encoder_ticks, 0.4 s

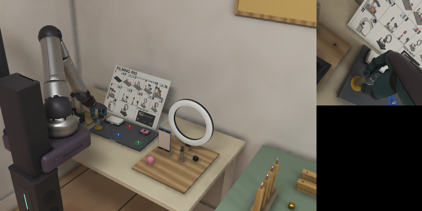R joints -52 50 -23 120 16 -18 23, 458 195 811, 0 0 -100, 100 4 0, 19, tips 15 28 125, 24 62 126, 6 63 125, -10 40 66, -21 39 59. Torso joints 703. Base. Camera -679 -1016 1781, 72 50 -47, 58 -81 2
1455,2613,1786,3418,2231,1839,2304,19,15,28,125,24,62,126,6,63,125,-10,40,66,-21,39,59,703,0,0,2048

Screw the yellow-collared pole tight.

1312,2667,1667,3388,2421,1949,2350,1,19,62,111,22,46,120,5,48,118,-10,40,60,-20,40,55,703,0,0,2048
